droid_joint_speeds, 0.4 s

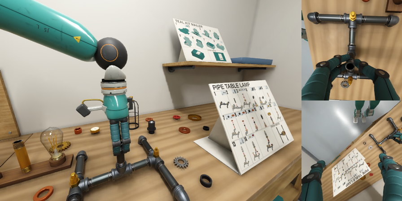R joints 121 62 -75 77 -65 112 137, 461 -212 480, 0 0 -100, 0 100 0, 126, tips 0 -75 146, 12 74 147, -12 74 147. L joints 95 58 -96 105 -85 67 102, 440 173 110, -2 -2 -100, 78 63 -2, 8, tips 0 13 144, 12 -13 146, -12 -13 146. Torso joints 485. Base. Head 14 15. Camera 199 23 311, 94 24 -25, 25 -97 0

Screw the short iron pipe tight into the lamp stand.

[0.00, 0.00, 0.00, 0.00, 0.00, 0.00, 0.00, 0.00, 0.000, 0.000, 0.000, 0.000, 0.000, 0.000, 0.000, 0.000, 0.000, -0.02, -0.03, 0.03, -0.01, -0.02, 0.05, -1.85, 1.00, 0.000, 0.014, 0.019, 0.000, -0.012, 0.011, 0.000, -0.013, 0.011, 0.000, 0.000, 0.000, 0.000, 0.00, 0.00]
